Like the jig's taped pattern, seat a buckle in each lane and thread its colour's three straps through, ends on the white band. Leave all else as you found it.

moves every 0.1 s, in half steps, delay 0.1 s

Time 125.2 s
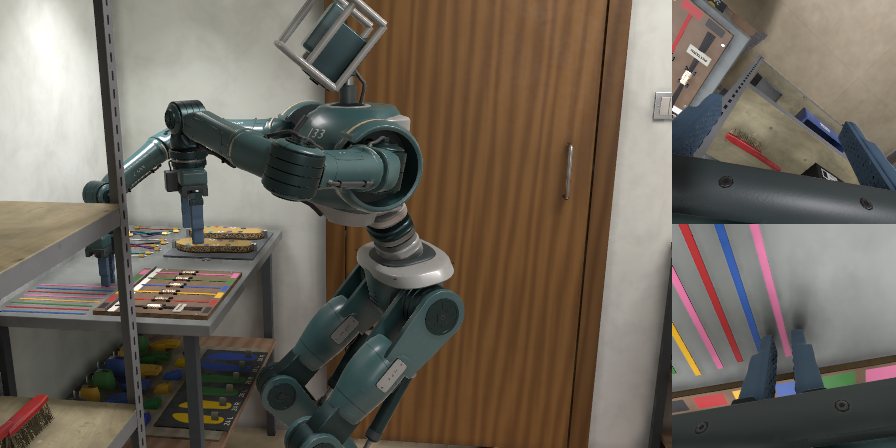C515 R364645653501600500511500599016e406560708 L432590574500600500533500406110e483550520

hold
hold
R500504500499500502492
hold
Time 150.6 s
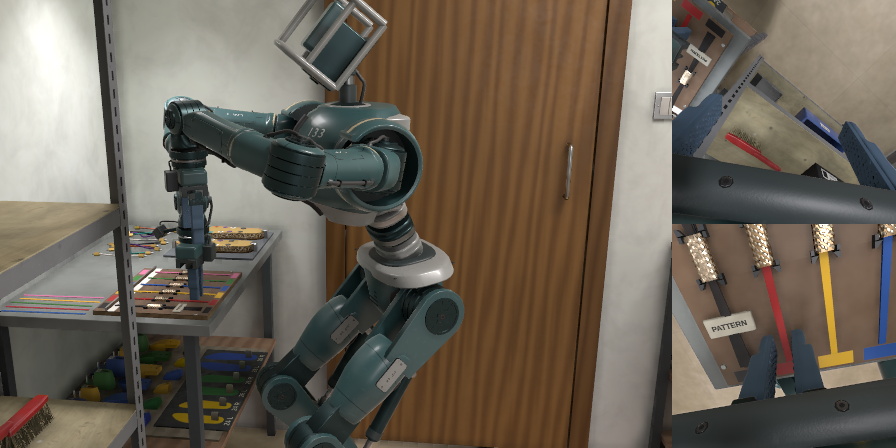C515 R422640622500600500512500599016e406548686 L433590574500600500533500406110e483550520

R464476509
R464482509
R451488511
R425492516
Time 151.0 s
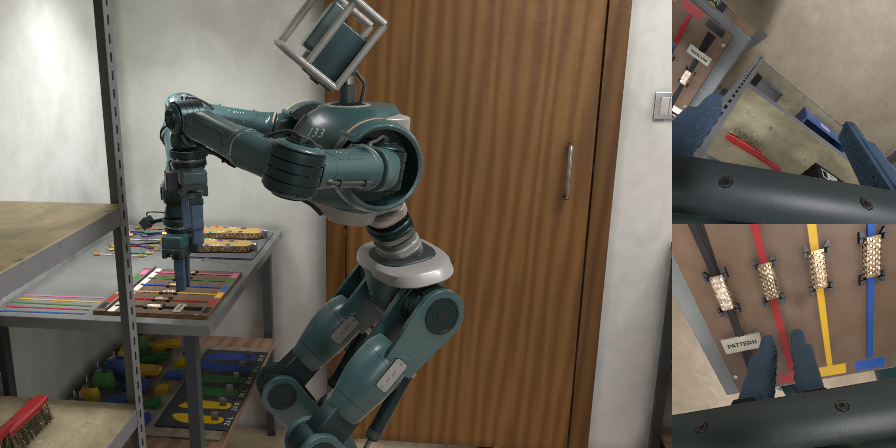C515 R414636624500600500512500599016e406546690 L433590574500600500533500406110e483550520

R400496522502498501500
R387500526
R378500528
R373500529
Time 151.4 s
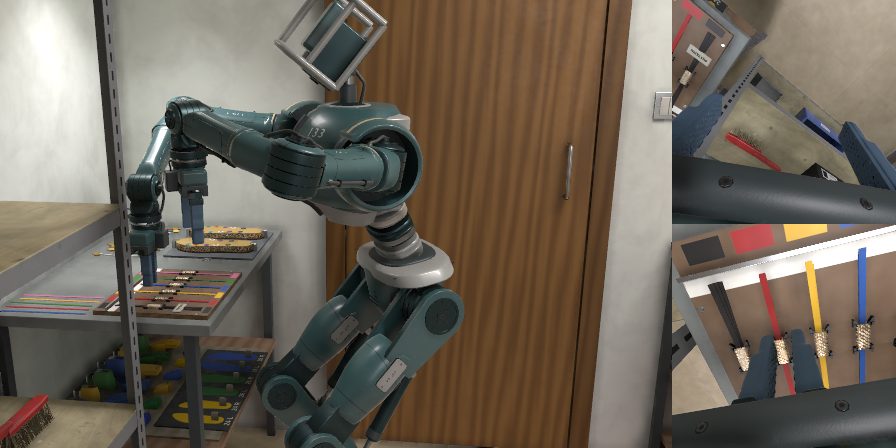C515 R393635628500600500511500599016e405549696 L433590574500600500533500406110e483550520

R380504526
R390512523499498502500
R411518521
R438518514
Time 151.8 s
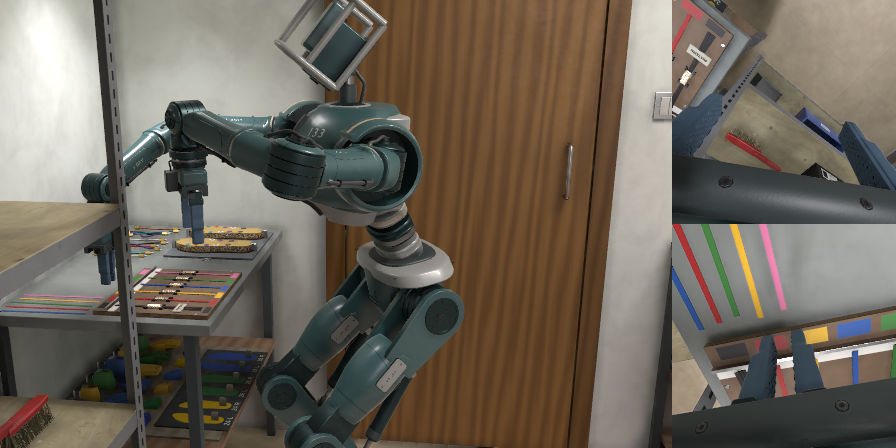C515 R368636633500600500511500599016e405555695 L433590574500600500533500406110e483550520

R465514507
hold
hold
R500500500500500500500
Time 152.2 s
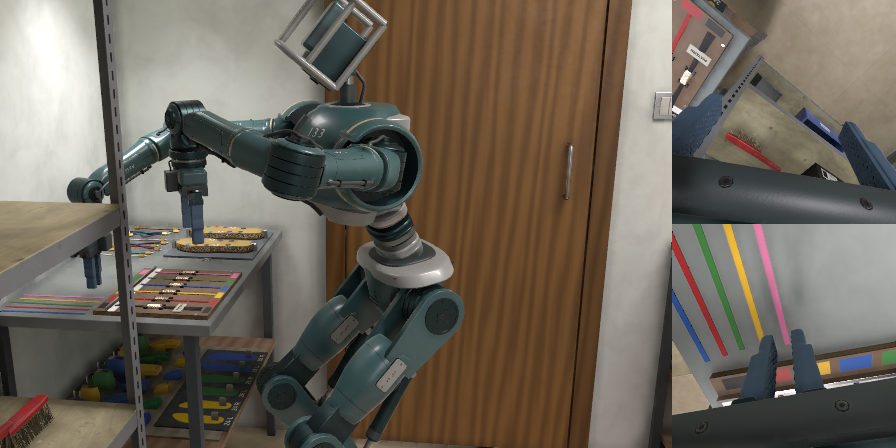C515 R362639635500600500511500599016e405559692 L432590574500600500533500406110e483550520

hold
hold
R500510500
R498522499
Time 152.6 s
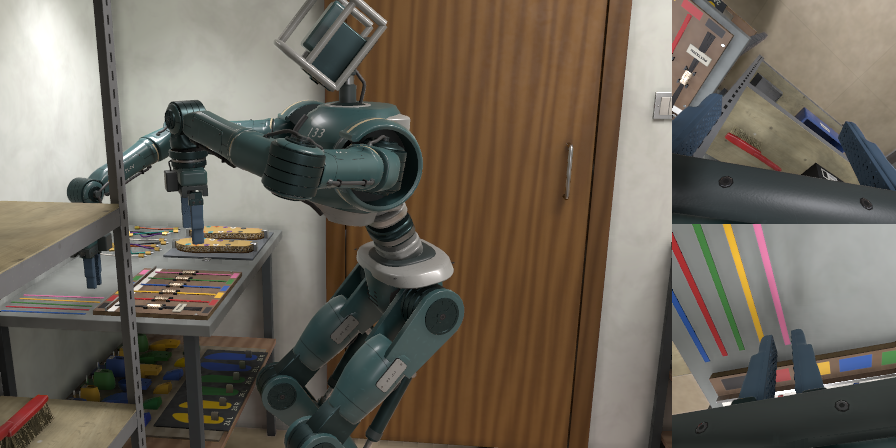C515 R362639635500600500511500599016e405559692 L432590574500600500533500406110e483550520

R498530499e499512489
R500530500e500512492
R500524500e500508492
R500516500e501506496
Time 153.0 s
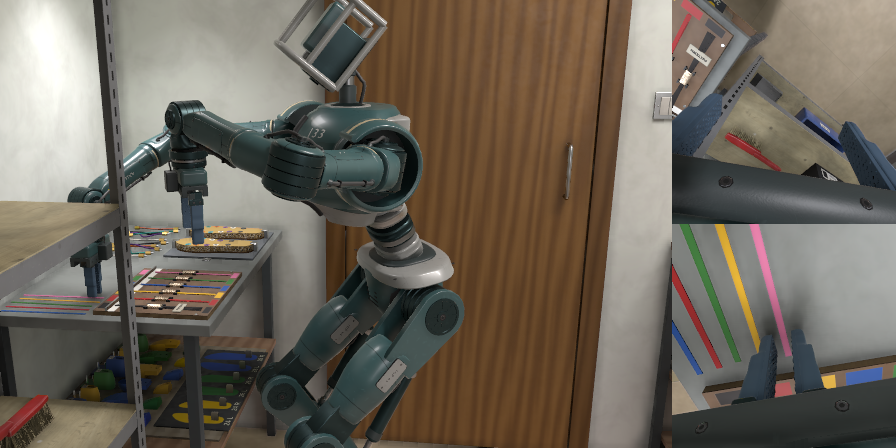C515 R362645635500600500511500599016e405562691 L433590574500600500533500406110e483550520

Re501502498
R500504500
hold
R500504500500500500492
hold
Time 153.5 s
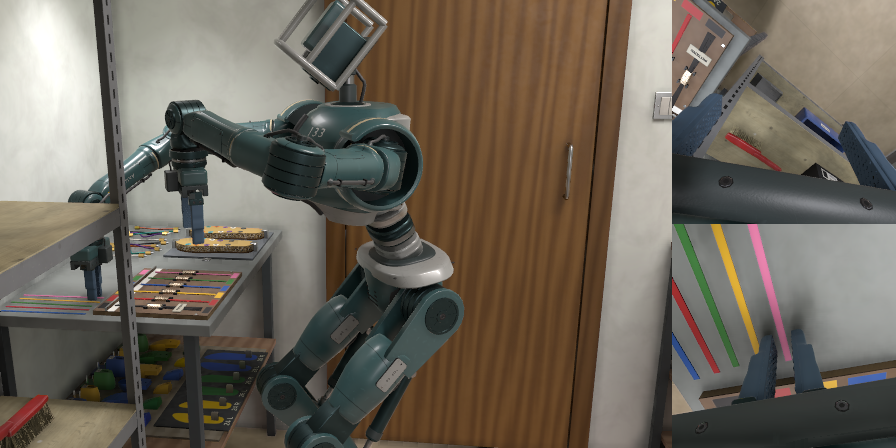C515 R362646635500600500511500599016e405563690 L433590574500600500533500406110e483550520

hold
hold
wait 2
R504484499
R511462499
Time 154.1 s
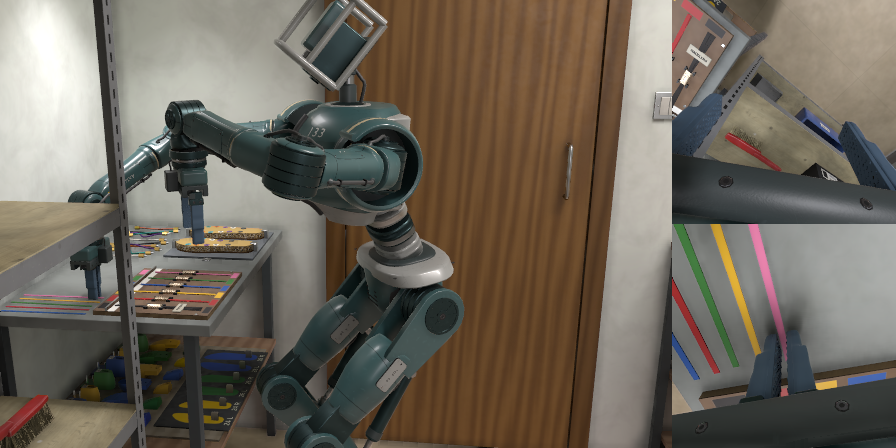C515 R362646635500600500511500599008e405563690 L433590574500600500533500406110e483550520

R519424497
R535400495
R556388493
R577392493
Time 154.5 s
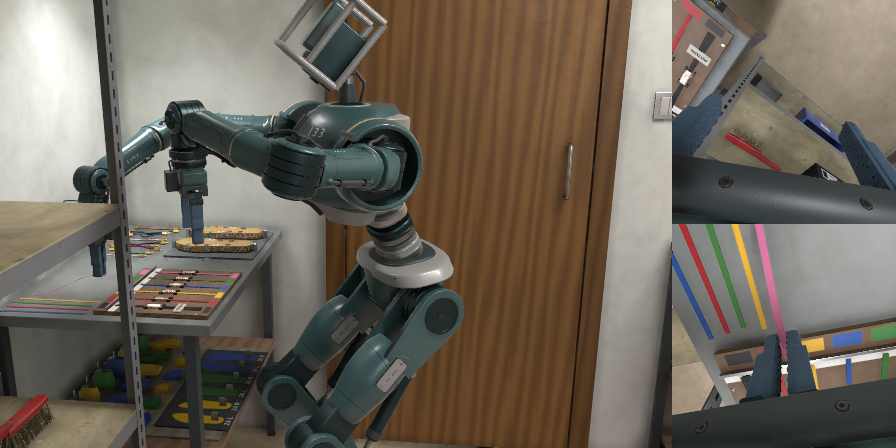C515 R367629634500600500511500599008e405554695 L432590574500600500533500406110e483550520

R591400503501500498500
R601414518499500496500e522438554
R608440543498500491500e526452570
R613464563499500489500e528470585
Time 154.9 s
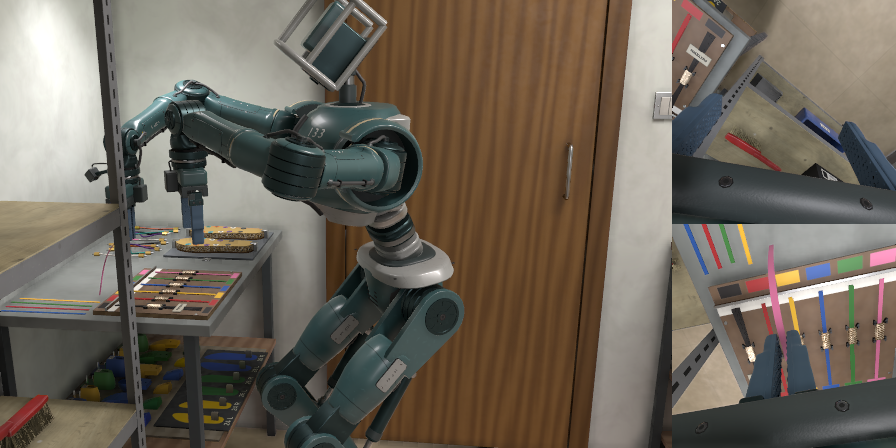C515 R387609636501600499510501599008e408539705 L433590574500600500533500406110e483550520

R613482578499502487500e532486594
R612492583499502487500e537498598
R610496587500502485500e541508599
R609498585500500485500e544514594
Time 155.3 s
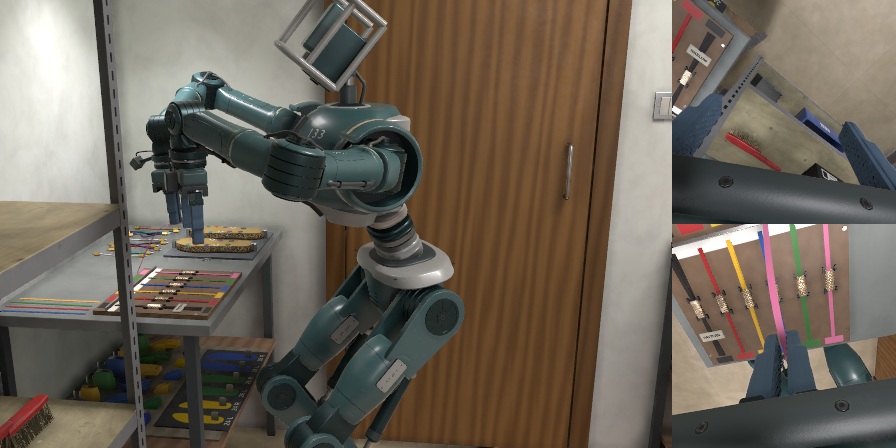C515 R410605653508600499511500599008e415535724 L433590574500600500533500406110e483550520

R599502569500500485500e540520578
R583510552498500485500e534524557
R556514528500502485500
R537522510500502485500
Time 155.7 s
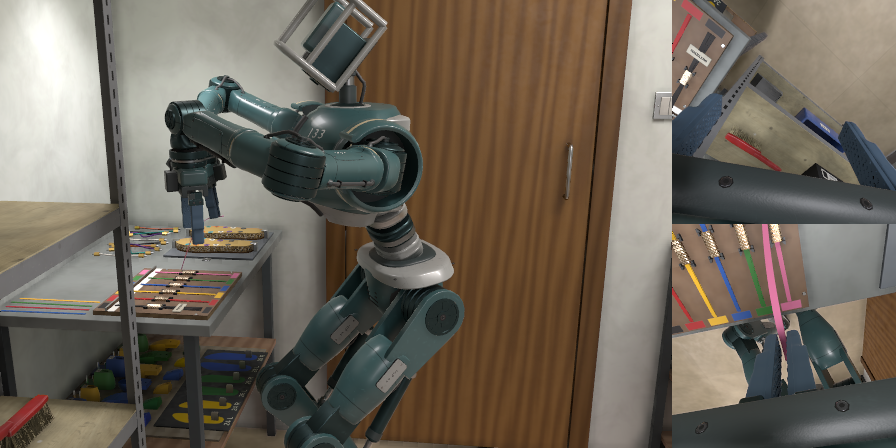C515 R429606666518598497512501599008e424539741 L433590574500600500533500406110e483550520

R538540498498500479500
R549556495496500472500
R562574493496500463500
R567584490495500459500
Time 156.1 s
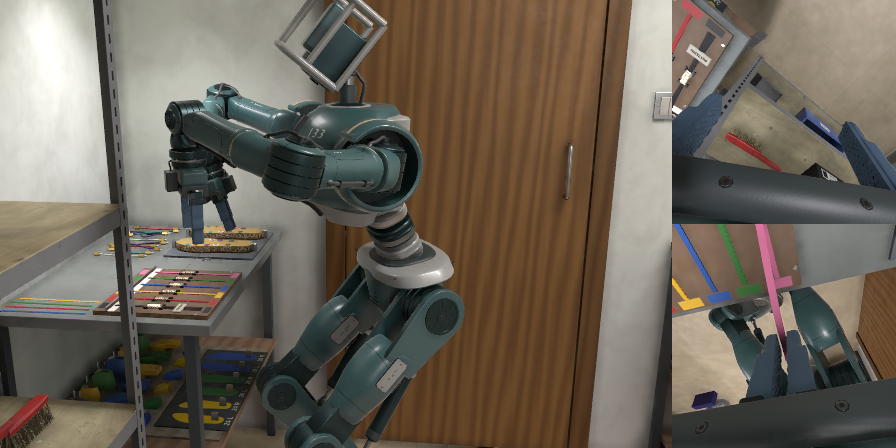C515 R438616666534594496512500599008e423544742 L433590574500600500533500406110e483550520

R554570492495500465500e478540481
R538546496496500478500e487528486
R519520497499500489500
hold
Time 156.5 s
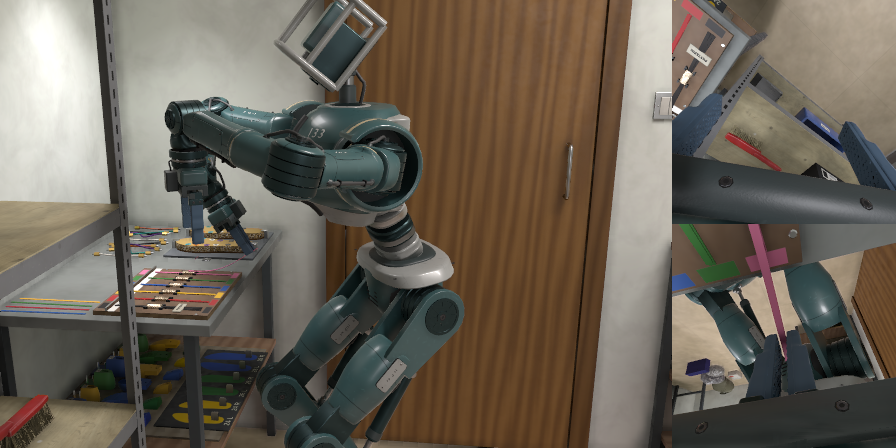C515 R449629665554584493512500599008e418553738 L433590574500600500533500406110e483550520

R498500499
hold
R502502501
R513506499
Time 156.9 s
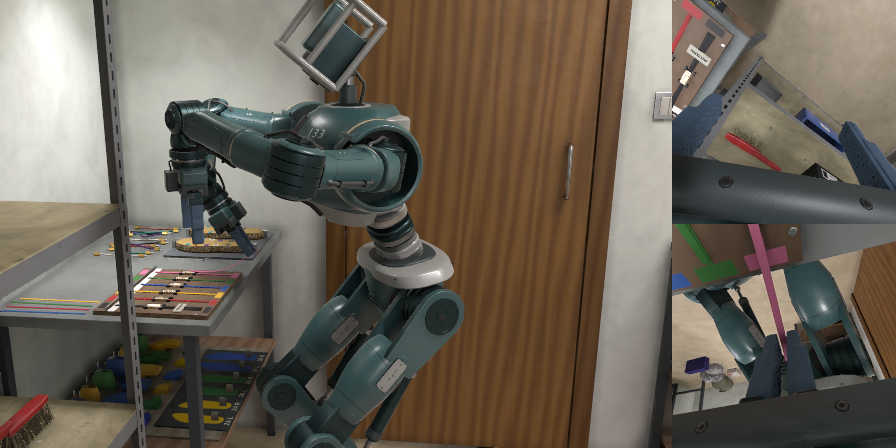C515 R449629665554584494512500599008e418554738 L432590574500600500533500406110e483550520

R524510496
R533512495
R531514494
R521512498499500502500
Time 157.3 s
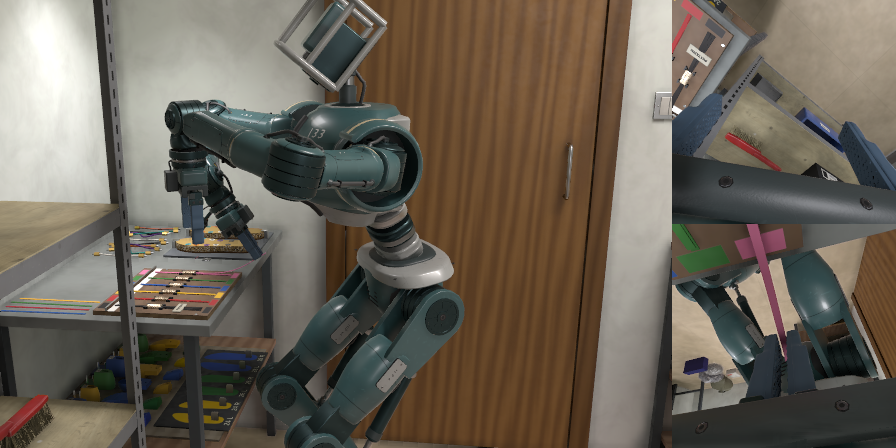C515 R454631664554584494512500599008e417554736 L432590574500600500533500406110e483550520

R506510500499500504500
R496508501500500506500
R489510501502500509500
R487510503501500511500e501506502
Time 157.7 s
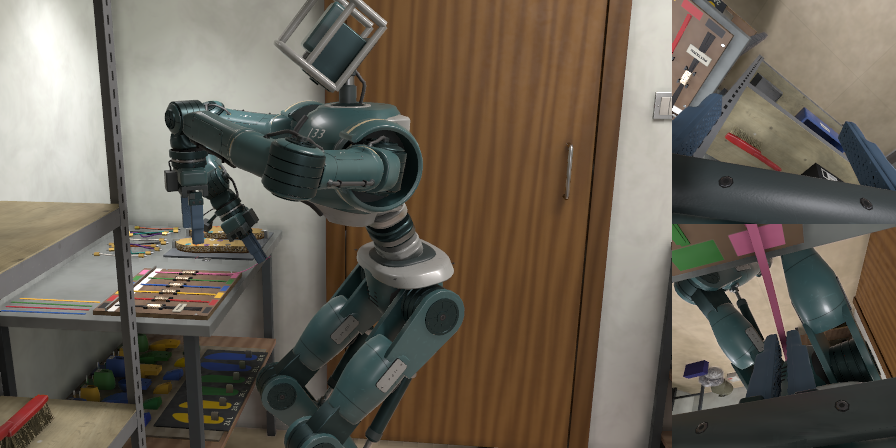C515 R455633664551586494512500599008e416555735 L432590574500600500533500406110e483550520

R485510502501500511500e502512507
R481512503501500511500
R477514502503500513500
R470516504503500519500
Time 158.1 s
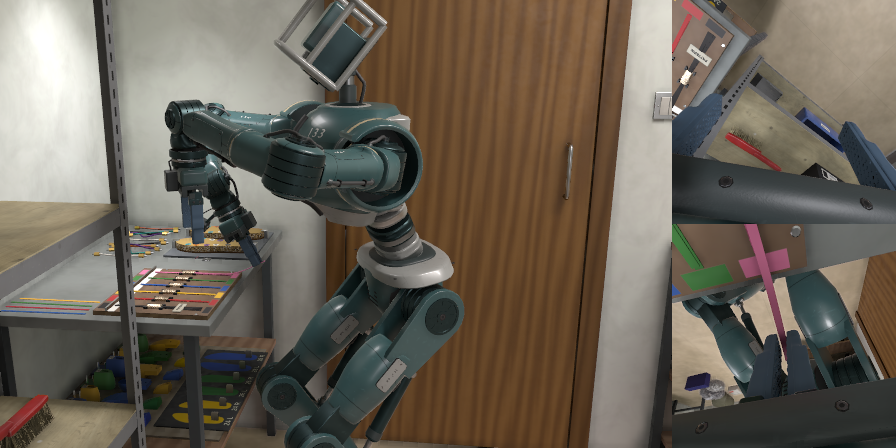C515 R451636664544590495512500599008e416557736 L432590574500600500533500406110e483550520

R463518504504500524500
R459518505503500526500
R457516505503500526500e499504502
R457512506503500526500e503512505
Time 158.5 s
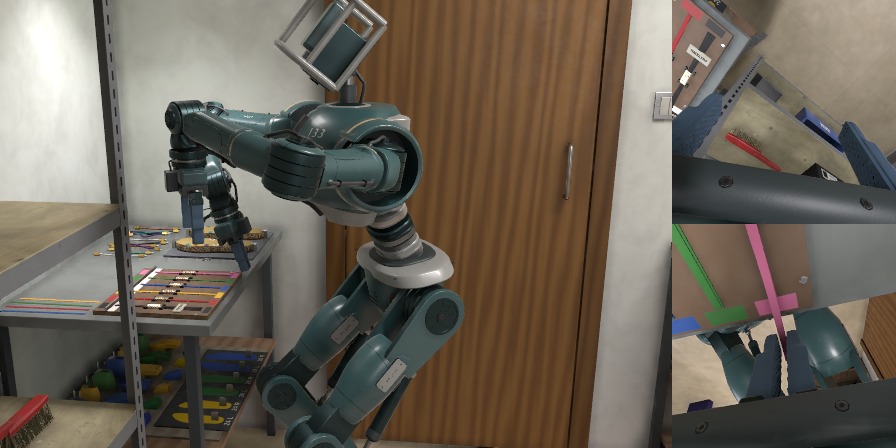C515 R444639665528596497512500599008e415556735 L433590574500600500533500406110e483550520

R457512506503500526500
R457510506503500526500
R457506505504500524500
R462504504502500521500
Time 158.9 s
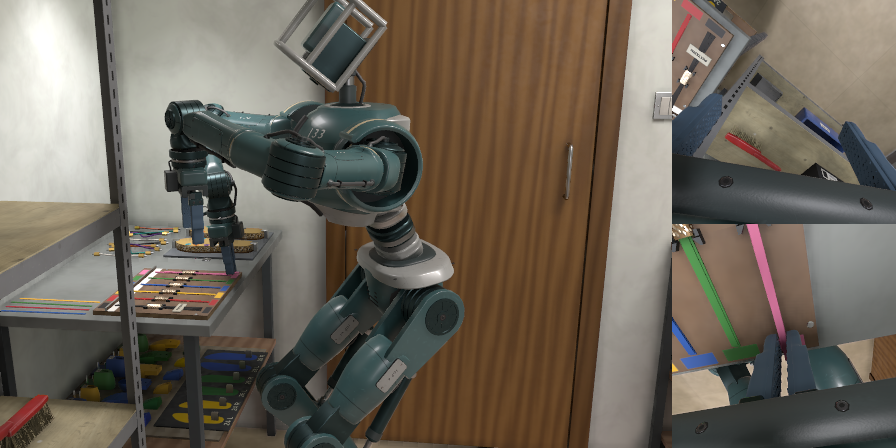C515 R434642666510599499512500599008e416557735 L433590574500600500533500406110e483550520

R470504504501500517500
R482502503501500511500
hold
hold
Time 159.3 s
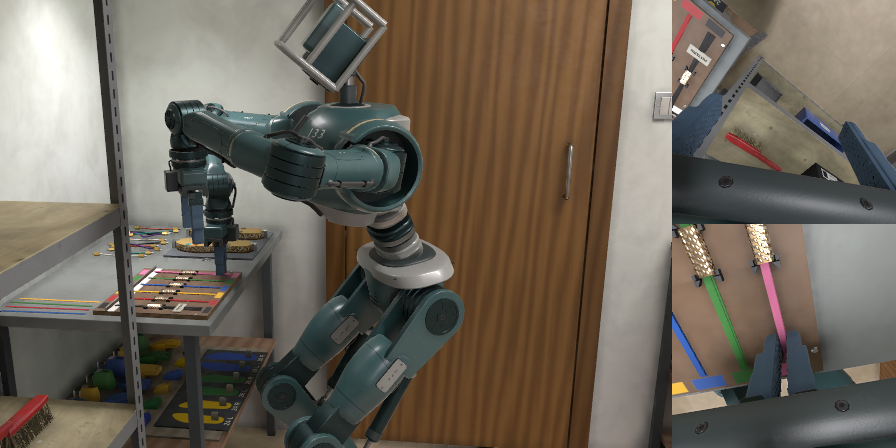C515 R429642667500600500512500599008e415557735 L432590574500600500533500406110e483550520

hold
R502500501500500500508
hold
R500500500
hold
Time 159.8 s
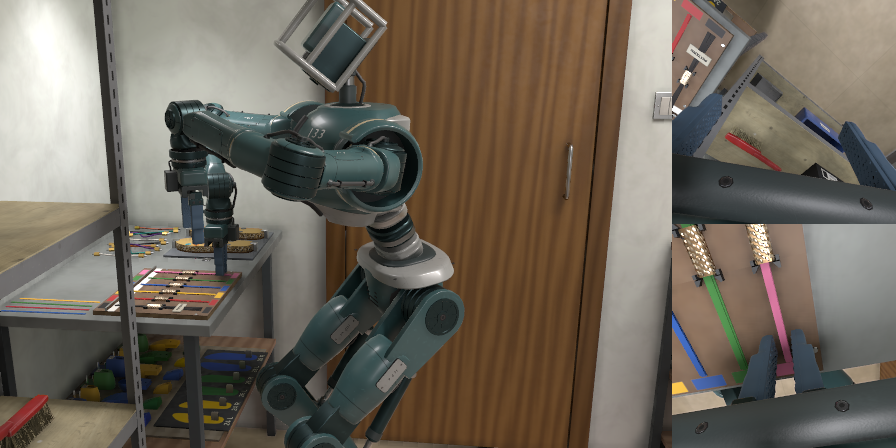C515 R429642667500600500512500599016e415557735 L433590574500600500533500406110e483550520

R492494500
R479486500
R469478498
R468474489
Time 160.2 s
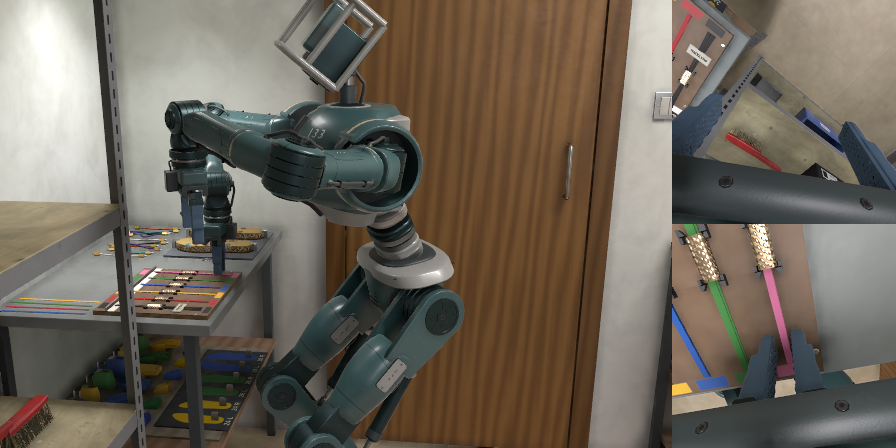C515 R427641667500600500512500599016e416556736 L433590574500600500533500406110e483550520

R471476479
R474482476
R461488468
R435492457e479488457
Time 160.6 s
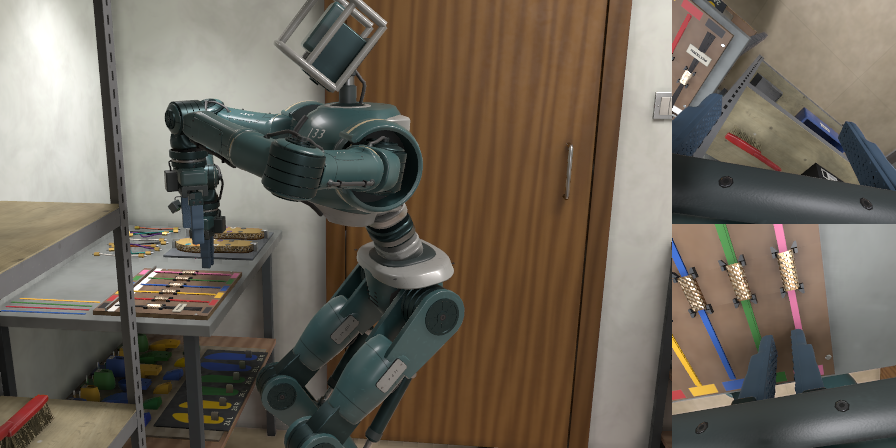C515 R421636663500600500512500599016e415553734 L433590574500600500533500406110e483550520

R411496446e475490443
R397496440
R391500438500502500500
R386500439
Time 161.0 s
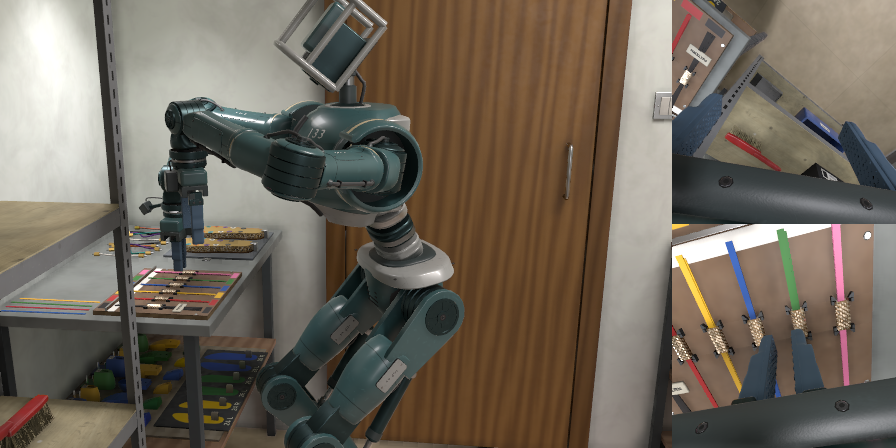C515 R404635653500600500512500599016e410552723 L433590574500600500533500406110e483550520

R386500439
R387500437
R392506440
R399512445
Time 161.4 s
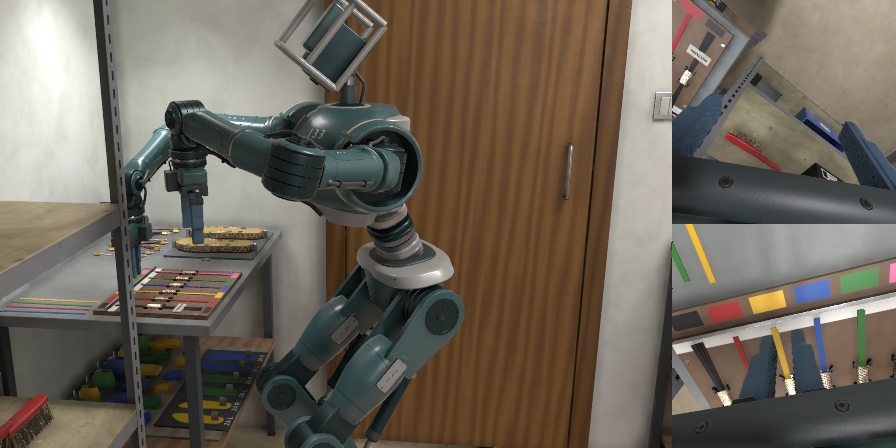C515 R380634639500600500513500599016e405556706 L433590574500600500533500406110e483550520

R419518456
R444520470
R467516484
hold
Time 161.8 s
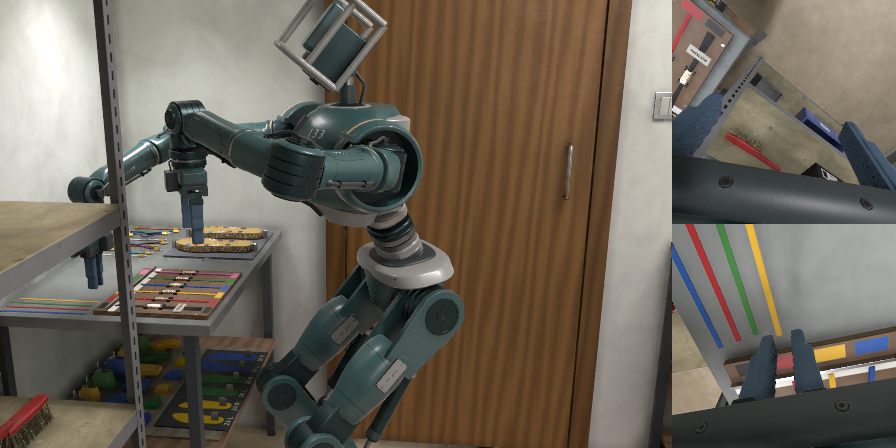C515 R364638629501600500513500599016e405562689 L432590574500600500533500406110e483550520

hold
R500500500
hold
R500506500
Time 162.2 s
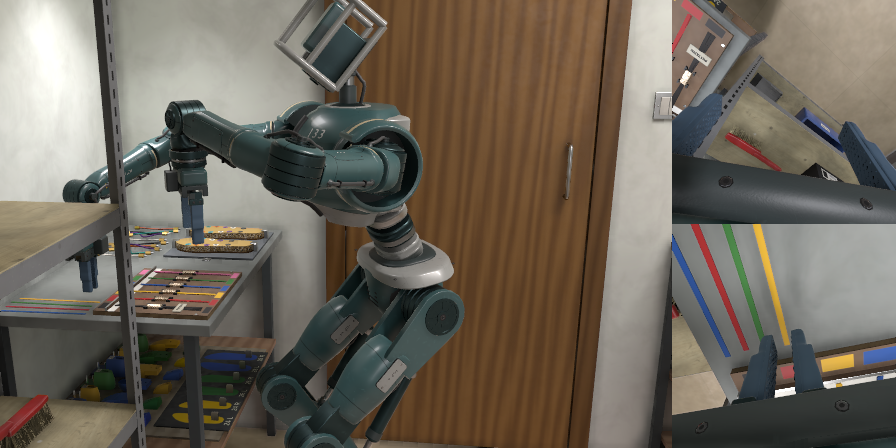C515 R362638628500600500513500599016e405563687 L432590574500600500533500406110e483550520

R500518500500502500500
R500528500
R500530500
R500526500500502500500
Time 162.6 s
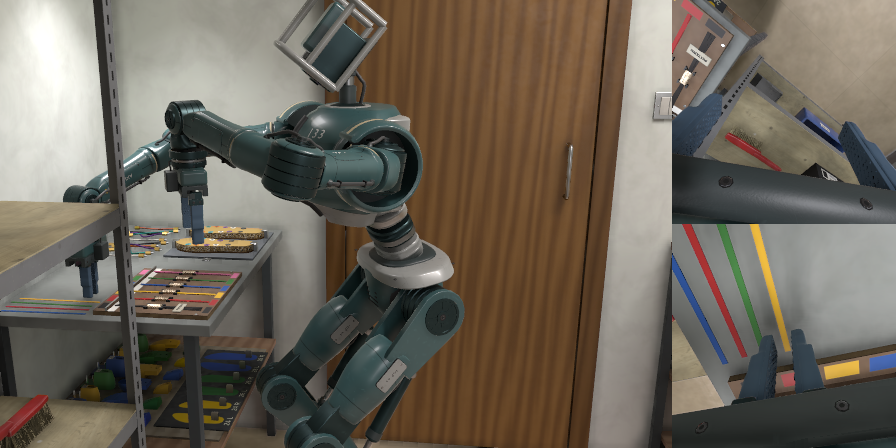C515 R362642628500600500514500599016e405565687 L432590574500600500533500406110e483550520

R500520500
R500512500
hold
R500504500500500500492
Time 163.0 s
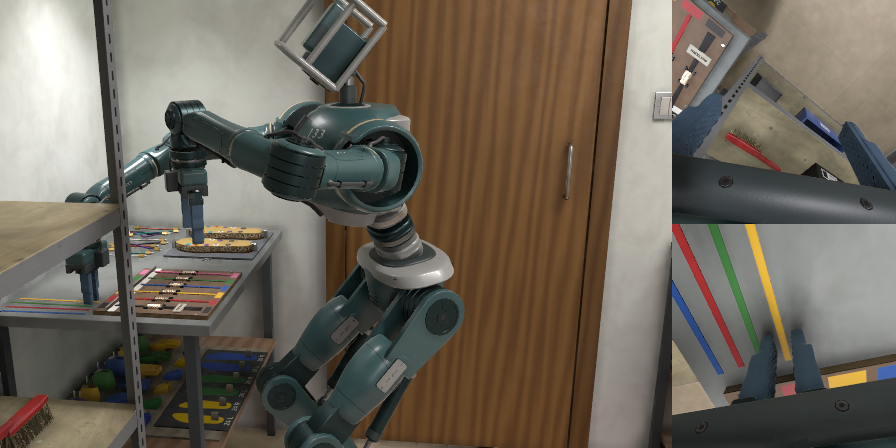C515 R362646628500600500514500599016e405568686 L433590574500600500533500406110e483550520

hold
hold
hold
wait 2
R503486497e499482502
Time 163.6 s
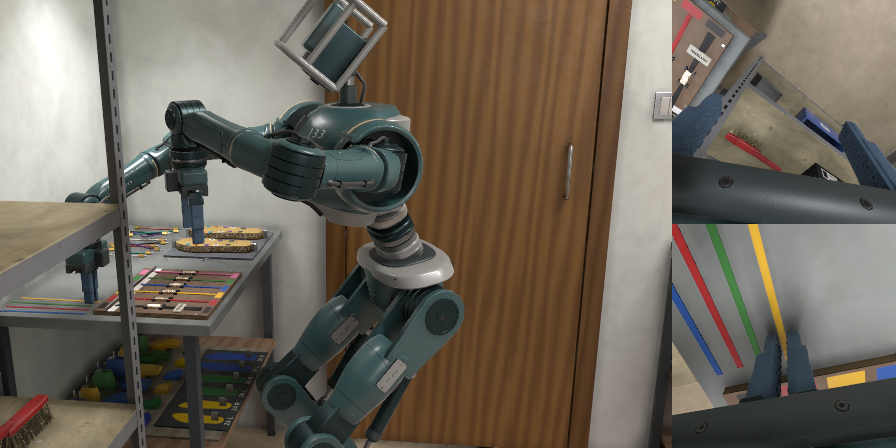C515 R362646628500600500514500599008e405568686 L433590574500600500533500406110e483550520

R509464496
R518432497
R530410498
R548396493
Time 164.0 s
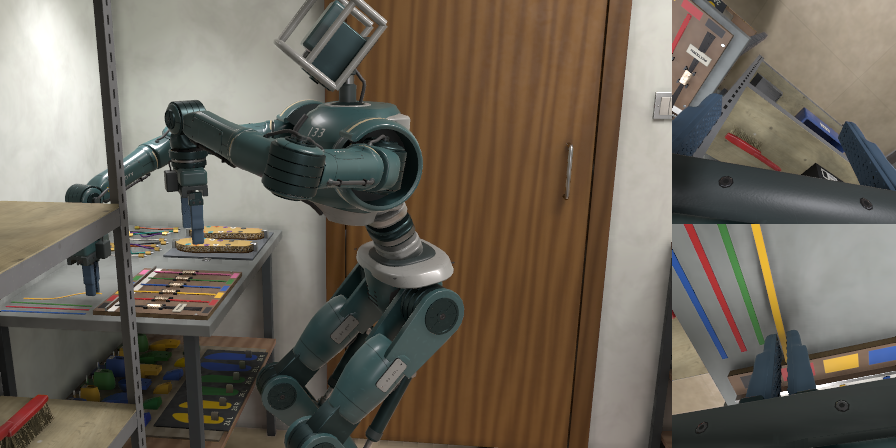C515 R364639628500600500514500599008e405562688 L433590574500600500533500406110e483550520

R569396490
R584402490
R593412493
R608434501e513448535
